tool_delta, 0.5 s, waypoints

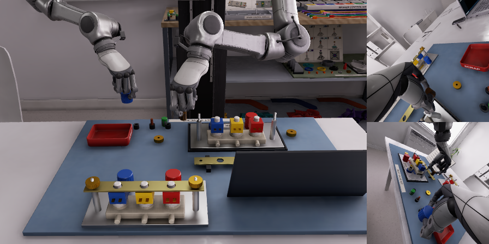R -190 413 925, 0 100 0, 65 0 -76, 15, tips 16 30 122, 18 73 124, 7 48 68, -11 47 60. L -7 401 780, 1 100 1, 46 -1 89, 6, tips 17 -36 122, 19 -67 123, 7 -48 70, -11 -45 62. Base. Camera 518, -1 48 88, 100 2 0

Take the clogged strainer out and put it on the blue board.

R500500500500500500485t504527489i505472485m500500500r500500500 L506483576501501498494t500495499i500504498m500500500r500500500 B500500500
